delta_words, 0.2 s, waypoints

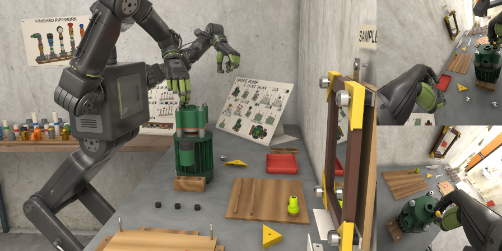R -27 201 1118, 1 100 0, 25 0 -97, 10, tips 16 32 124, 24 57 125, 6 57 126, -10 43 56, -22 42 51. L 143 149 1368, -9 97 -24, -57 15 81, 8, tips 18 -30 106, 18 -64 108, 6 -44 74, -10 -40 66, -22 -39 60. Base. Camera 487, -1 25 97, 100 5 0

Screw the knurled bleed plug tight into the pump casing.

R right 0 cw 11 tipleft 1 close 10t500502499i500500499m500500499r500499500l501499500 L right 1 down 1 away 1 tipaway 0 open 1t500500500i500500500m500500500r500500500l500500500
